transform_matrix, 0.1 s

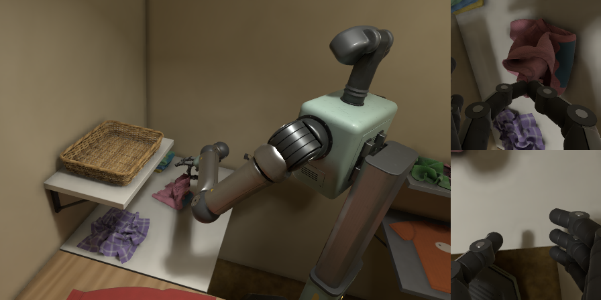R 496 -125 887, 54 34 -77, 53 -85 0, 50, tips 0 -34 145, 23 33 147, 0 33 146, -23 33 147. L 590 125 965, 54 15 -83, -80 -22 -56, 0, tips 0 9 146, 23 -78 145, 0 -4 147, -23 -78 145. Base. Camera -250 872 1833, 56 -64 -53, -69 -71 13
right matrix: 0.658 0.527 0.538 0.496 0.404 -0.850 0.338 -0.125 0.636 -0.005 -0.772 0.887; gripper: 0.050; thumb: 0.000 -0.034 0.145; index: 0.023 0.033 0.147; middle: 0.000 0.033 0.146; ring: -0.023 0.033 0.147
left matrix: 0.272 -0.796 0.541 0.590 -0.962 -0.224 0.154 0.125 -0.002 -0.562 -0.827 0.965; gripper: 0.000; thumb: 0.000 0.009 0.146; index: 0.023 -0.078 0.145; middle: 0.000 -0.004 0.147; ring: -0.023 -0.078 0.145
base: 0.000 0.000 0.000

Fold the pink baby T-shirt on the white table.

right thumb: 0.000 -0.035 0.145; middle: 0.000 0.032 0.147
left matrix: 0.272 -0.796 0.541 0.585 -0.962 -0.224 0.154 0.124 -0.001 -0.562 -0.827 0.963; thumb: 0.000 -0.022 0.127; middle: 0.000 0.037 0.115
base: 0.000 0.000 -0.001
